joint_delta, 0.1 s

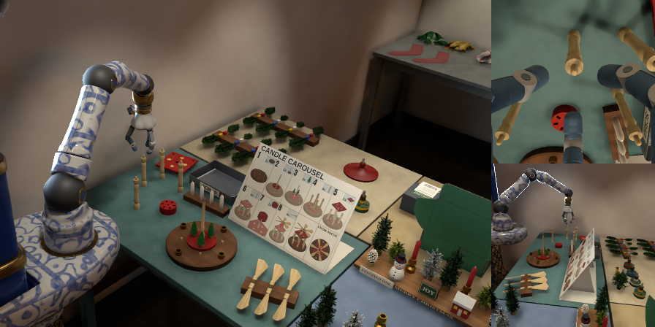R joints -26 39 -2 80 1 61 63, 552 225 914, 0 0 -100, 78 -63 0, 47, tips 0 -32 147, 28 16 147, -27 16 147. Torso joints 492. Base. Camera -660 -1124 1937, 70 50 -51, 62 -78 9

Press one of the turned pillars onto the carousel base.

R498507501499501492503500t500500500i500500500m500500500 B500500500
